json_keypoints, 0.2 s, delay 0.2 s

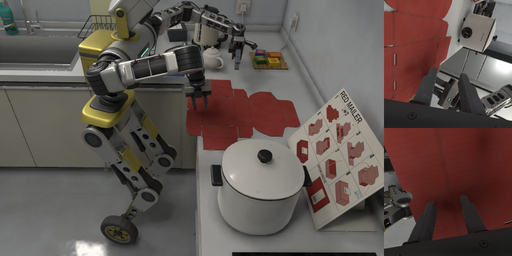R 323 91 33, 14 3 -99, 96 25 15, 38. L 442 301 154, 16 -91 -37, 8 -37 93, 34. Base. Camera 573 -1060 896, -18 74 -64, 97 26 2
{"right": {"points": [306.1, 86.7, 152.0, 295.6, 83.3, 29.1, 351.0, 97.7, 37.6]}, "left": {"points": [422.9, 411.0, 198.5, 444.3, 291.6, 178.6, 440.0, 311.2, 128.7]}, "base": [0.0, 0.0, 0.000]}

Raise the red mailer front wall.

{"right": {"points": [218.4, 49.7, 147.8, 240.7, 54.4, 26.5, 292.2, 66.2, 50.2]}, "left": {"points": [422.7, 411.0, 198.2, 444.3, 291.5, 178.3, 439.9, 311.2, 128.4]}, "base": [0.1, 0.0, 0.000]}
